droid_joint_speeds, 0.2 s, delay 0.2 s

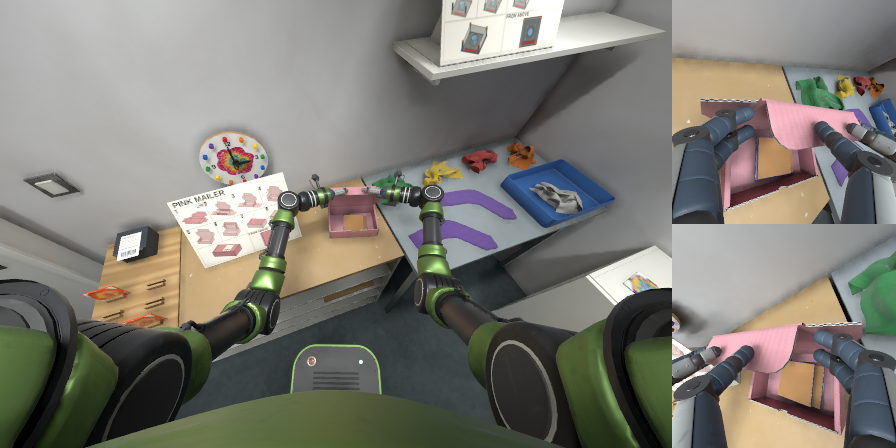R joints 11 25 68 82 -83 55, 725 -142 990, 60 53 -60, 24 -83 -50, 66, tips 0 -42 145, 12 41 147, -12 40 147. L joints -6 18 79 77 -59 64, 714 9 990, 67 -44 -60, -11 -86 50, 66, tips 0 42 146, 12 -40 146, -12 -40 147. Torso joints 693. Base. Camera 104 0 1686, 55 1 -83, 1 -100 0

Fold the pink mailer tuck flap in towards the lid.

[-0.10, -0.03, 0.14, -0.38, 0.13, -0.04, 0.49, 0.000, 0.000, 0.000, 0.000, 0.000, 0.000, 0.000, 0.000, 0.000, -0.09, 0.05, 0.02, -0.47, 0.04, 0.07, 0.48, 0.000, 0.000, 0.000, 0.000, 0.000, 0.000, 0.000, 0.000, 0.000, 0.000, 0.000, 0.000, 0.00]
